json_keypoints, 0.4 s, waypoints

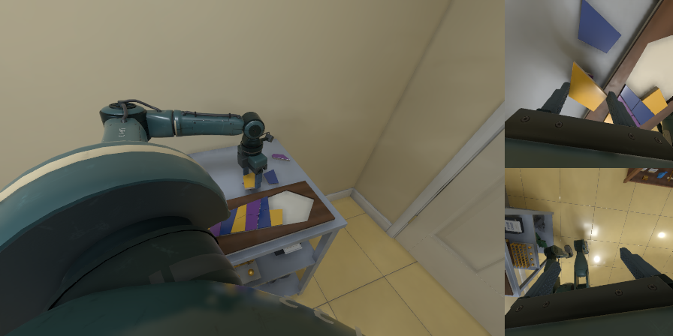R 320 -266 296, 0 0 -100, 0 -100 0, 110. L 371 435 60, 0 1 -100, -10 -99 -1, 69. Base. Head 52 40. Camera 82 67 502, 48 60 -64, 78 -62 0
{"right": {"points": [319.8, -266.2, 416.0, 319.8, -201.1, 296.0, 319.8, -331.1, 296.0]}, "left": {"points": [370.7, 433.5, 179.6, 365.9, 390.8, 59.2, 375.2, 478.8, 60.1]}, "base": [0.0, 0.0, 0.000], "head": [0.901, 0.699]}

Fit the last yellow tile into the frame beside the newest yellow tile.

{"right": {"points": [319.7, -266.4, 416.0, 319.8, -201.2, 296.0, 319.8, -331.2, 295.9]}, "left": {"points": [395.6, 335.4, 174.2, 387.7, 298.0, 54.0, 403.2, 373.5, 54.3]}, "base": [-0.1, -0.2, 0.000]}
